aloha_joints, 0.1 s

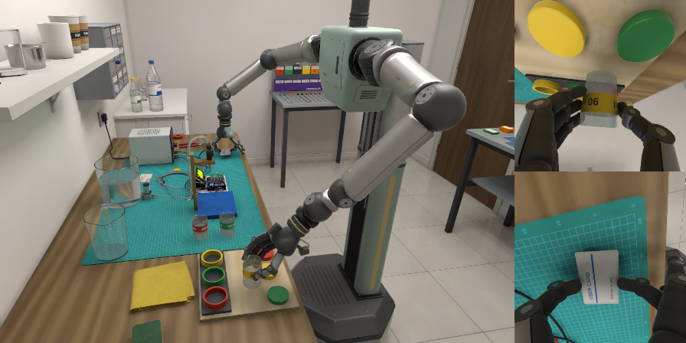R joints 68 61 -103 72 -56 -1 -71, 487 -503 23, 0 0 -100, -99 12 0, 46, tips 0 -34 131, 23 95 136, 0 29 130, -23 93 137. L joints 57 85 -113 105 12 -23 2, 491 498 89, 71 6 -70, -9 100 -1, 46, tips 0 31 145, 23 -28 146, 0 -32 147, -23 -30 146. Torso joints 811. Base. Camera 613 1211 710, -15 -89 -42, -99 17 1
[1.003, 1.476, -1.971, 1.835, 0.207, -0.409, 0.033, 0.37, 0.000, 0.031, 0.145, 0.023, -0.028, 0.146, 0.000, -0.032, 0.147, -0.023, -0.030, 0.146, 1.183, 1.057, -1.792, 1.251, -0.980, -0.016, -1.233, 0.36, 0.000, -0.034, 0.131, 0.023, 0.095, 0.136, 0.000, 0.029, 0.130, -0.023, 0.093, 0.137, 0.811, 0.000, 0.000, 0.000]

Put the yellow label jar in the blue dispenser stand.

[0.978, 1.465, -1.965, 1.944, 0.237, -0.500, -0.024, 0.25, 0.000, 0.021, 0.143, 0.023, -0.025, 0.145, 0.000, -0.023, 0.145, -0.023, -0.025, 0.145, 1.217, 1.065, -1.767, 1.317, -1.040, -0.045, -1.161, 0.24, 0.000, -0.026, 0.128, 0.023, 0.088, 0.140, 0.000, 0.020, 0.127, -0.023, 0.086, 0.141, 0.811, 0.000, 0.000, 0.000]
